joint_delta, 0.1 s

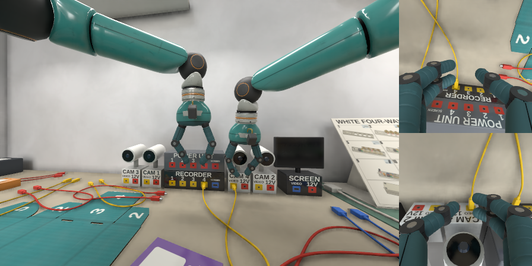R joints 117 41 -98 73 102 -69 -40, 614 -69 944, 19 3 -98, -8 100 2, 17, tips 0 -17 145, 12 17 146, -12 18 146. L joints 119 46 -90 84 106 -80 -24, 544 66 992, 7 -1 -100, -8 100 -1, 27, tips 0 22 146, 12 -22 146, -12 -21 147. Torso joints 446. Base. Head 7 0. Camera 195 11 1060, 99 12 0, 12 -99 0

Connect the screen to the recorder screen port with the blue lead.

R517548523530548446418503t500498501i500501500m500501501 L501497500506502504522499t500500500i500500500m500500500 B500500500
